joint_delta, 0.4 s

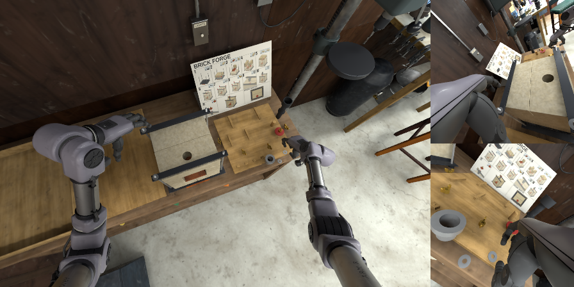R joints 18 15 55 40 -44 -43, 535 -372 33, 0 0 -100, 94 35 0, 18, tips 16 23 108, 23 70 110, 5 43 74, -11 40 66, -27 38 59. L joints 9 20 131 36 -100 -8, 451 270 361, 0 0 -100, -86 50 0, 96, tips 15 25 117, 27 -118 116, 5 -119 117, -17 -119 114, -42 -113 95. Torso joints 786. Base. Head 0 68. Camera 216 0 934, 37 0 -93, 0 -100 0

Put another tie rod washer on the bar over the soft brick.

R527488419524543448501t500499501i500500500m500501499r500500500l500500500 Lt500500500i500499499m500499501r500500500l500498499 B500500500
